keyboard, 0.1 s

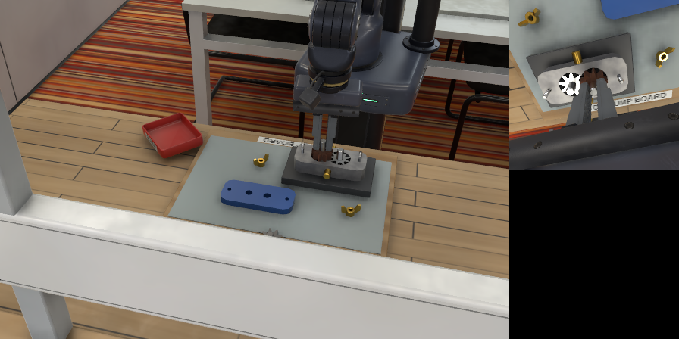R 123 620 858, 0 100 0, -99 0 17, 11. Camera 1544, 0 62 78, 100 0 0

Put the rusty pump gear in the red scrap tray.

> a1 r10 x11
